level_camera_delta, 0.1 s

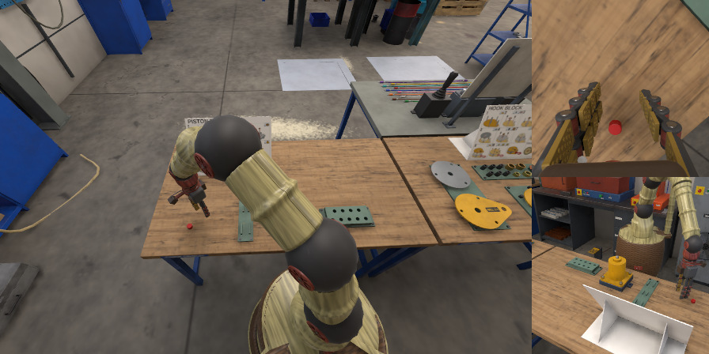R -274 817 450, 1 100 0, 71 -1 -71, 50. Base. Camera 1736, 0 79 61, 100 0 0

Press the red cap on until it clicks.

R464502479500483501500 B500500500
